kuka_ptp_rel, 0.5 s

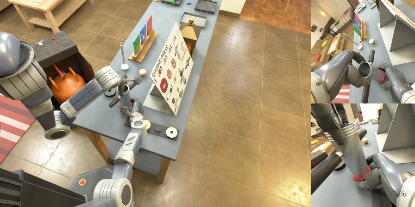R joints -39 40 -38 27 106 -24 -30, 351 340 19, -48 62 -63, 77 64 4, 60, tips 15 12 124, 23 87 127, 6 86 125, -10 43 56, -22 42 51. L joints -63 -3 71 123 -30 -102 51, 350 349 163, 0 0 -100, -34 -94 0, 49, tips 16 -11 124, 24 -76 125, 6 -75 125, -9 -40 58, -21 -40 53. Torso joints 713. Base. Camera 309 -202 874, 19 50 -84, 95 -31 3

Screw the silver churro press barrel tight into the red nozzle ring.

R: PTP_REL {A1 0.13, A2 0.13, A3 -0.01, A4 -0.14, A5 -0.02, A6 -0.52, A7 -0.23}
R: GRIP(44.5)
L: PTP_REL {A1 12.48, A2 -25.36, A3 -2.07, A4 3.75, A5 47.61, A6 24.40, A7 -34.70}
L: GRIP(34.3)
L: SET_ring({ring_x -0.5, ring_y -2.5, ring_z -1.9})
L: SET_little({little_x -0.4, little_y -0.9, little_z -1.7})
